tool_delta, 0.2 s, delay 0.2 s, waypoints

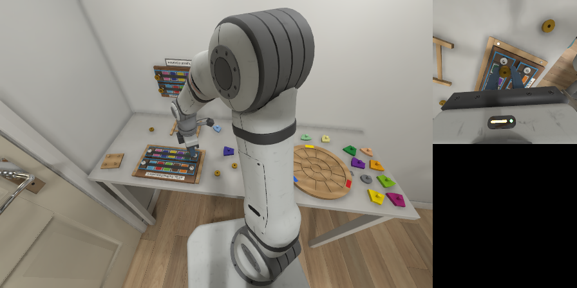R -106 549 439, 0 100 1, 35 1 -94, 25. Base. Camera 1444, 0 75 66, 100 0 0

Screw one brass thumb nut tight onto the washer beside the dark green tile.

R499498510500500500490 B500500500
